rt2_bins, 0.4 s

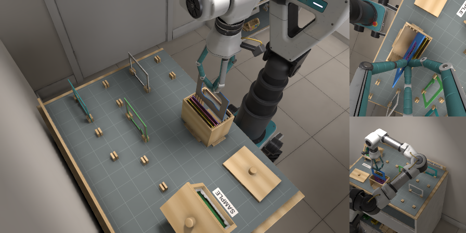R 407 -36 1070, 0 -1 -100, 99 -16 0, 0, tips 0 -7 199, 4 3 198, -4 3 198. Base. Camera 839 218 1656, -40 -36 -84, -71 70 4

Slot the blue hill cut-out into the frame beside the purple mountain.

0 128 128 91 128 128 128 225 128 128 128 128 128 128 128 128 128 128 128 128
